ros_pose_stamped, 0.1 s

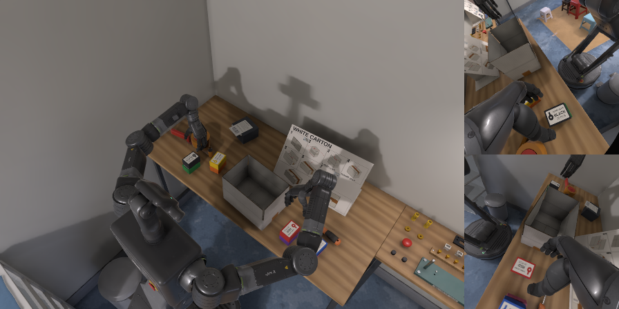R 520 -197 1024, -24 -24 -94, 5 96 -26, 76, tips 15 2 125, 21 92 126, 4 92 125, -12 93 121, -27 91 109. L 473 418 995, -25 26 -93, -3 96 27, 75, tips 15 -2 125, 21 -92 126, 4 -92 126, -13 -93 122, -28 -94 107. Base. Camera -134 -522 2273, 42 45 -78, 70 -71 -3
right_pose: {position: {x: 0.5201, y: -0.1972, z: 1.0240}, orientation: {x: -0.039, y: -0.984, z: 0.126, w: 0.117}}
right_gripper: {position: 0.0756}
right_thumb: {thumb_x: 0.0154, thumb_y: 0.0017, thumb_z: 0.1247}
right_index: {index_x: 0.0206, index_y: 0.0923, index_z: 0.1256}
right_middle: {middle_x: 0.0040, middle_y: 0.0922, middle_z: 0.1250}
right_ring: {ring_x: -0.0124, ring_y: 0.0927, ring_z: 0.1213}
right_little: {little_x: -0.0266, little_y: 0.0905, little_z: 0.1086}
left_pose: {position: {x: 0.4729, y: 0.4185, z: 0.9948}, orientation: {x: 0.032, y: -0.983, z: -0.135, w: 0.122}}
left_gripper: {position: 0.0752}
left_thumb: {thumb_x: 0.0152, thumb_y: -0.0016, thumb_z: 0.1248}
left_index: {index_x: 0.0211, index_y: -0.0917, index_z: 0.1258}
left_middle: {middle_x: 0.0041, middle_y: -0.0918, middle_z: 0.1256}
left_ring: {ring_x: -0.0125, ring_y: -0.0931, ring_z: 0.1218}
left_little: {little_x: -0.0276, little_y: -0.0942, little_z: 0.1074}
base: {forward: 0.0000, left: 0.0000, turn_left: 0.000}

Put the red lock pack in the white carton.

right_pose: {position: {x: 0.5171, y: -0.2019, z: 0.9721}, orientation: {x: 0.005, y: -0.987, z: 0.131, w: 0.090}}
right_thumb: {thumb_x: 0.0154, thumb_y: 0.0014, thumb_z: 0.1247}
right_index: {index_x: 0.0206, index_y: 0.0925, index_z: 0.1255}
right_middle: {middle_x: 0.0041, middle_y: 0.0920, middle_z: 0.1251}
right_ring: {ring_x: -0.0125, ring_y: 0.0925, ring_z: 0.1213}
right_little: {little_x: -0.0275, little_y: 0.0936, little_z: 0.1079}
left_pose: {position: {x: 0.4712, y: 0.4272, z: 0.9612}, orientation: {x: -0.012, y: -0.988, z: -0.130, w: 0.087}}
left_gripper: {position: 0.0754}
left_thumb: {thumb_x: 0.0153, thumb_y: -0.0014, thumb_z: 0.1247}
left_index: {index_x: 0.0211, index_y: -0.0919, index_z: 0.1257}
left_middle: {middle_x: 0.0041, middle_y: -0.0921, middle_z: 0.1256}
left_ring: {ring_x: -0.0125, ring_y: -0.0930, ring_z: 0.1218}
left_little: {little_x: -0.0276, little_y: -0.0942, little_z: 0.1070}
base: {forward: 0.0000, left: -0.0001, turn_left: 0.000}
